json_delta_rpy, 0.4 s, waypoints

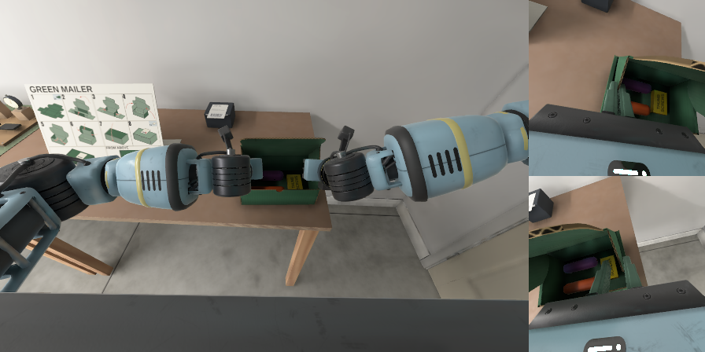R 522 -144 149, 76 0 -66, -3 -100 -3, 24. L 527 68 143, 75 2 -66, 6 -100 4, 2. Base. Camera 135 1 544, 66 1 -75, 1 -100 0

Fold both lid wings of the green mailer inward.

{"right": {"position": {"x": -21.3, "y": -20.8, "z": 31.4}, "rotation": {"roll": -1.2, "pitch": 2.3, "yaw": 9.8}}, "left": {"position": {"x": -0.2, "y": -0.9, "z": -1.1}, "rotation": {"roll": -0.1, "pitch": 0.4, "yaw": -0.4}, "grip": 0.00}, "base": {"forward": 0.0, "left": -0.1, "turn_left": 0.0}}
